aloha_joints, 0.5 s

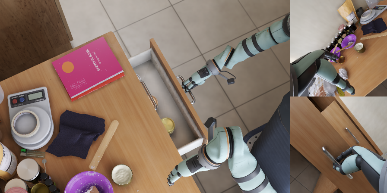R joints -14 21 3 73 -16 31 21, 338 -409 45, 57 0 -82, 82 0 57, 0, tips 13 38 103, 18 45 105, 1 43 105. L joints 84 12 -38 89 82 -141 116, 558 -57 491, -1 0 -100, -100 0 1, 81, tips 13 10 103, 18 -89 104, 3 -89 105. Torso joints 171. Camera 745 149 1791, -13 -33 -94, -89 45 -3
[1.459, 0.207, -0.671, 1.559, 1.424, -2.469, 2.024, 1.00, 0.013, 0.010, 0.103, 0.018, -0.089, 0.104, 0.003, -0.089, 0.105, -0.243, 0.371, 0.048, 1.266, -0.283, 0.537, 0.365, 0.00, 0.013, 0.038, 0.103, 0.018, 0.045, 0.105, 0.001, 0.043, 0.105, 0.171]

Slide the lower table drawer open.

[1.454, 0.209, -0.672, 1.563, 1.421, -2.466, 2.022, 1.00, 0.013, 0.010, 0.103, 0.018, -0.089, 0.104, 0.003, -0.089, 0.105, -0.469, 0.336, 0.077, 1.294, -0.342, 0.774, 0.265, 0.00, 0.017, 0.062, 0.089, 0.016, 0.026, 0.095, 0.004, 0.033, 0.099, 0.172]
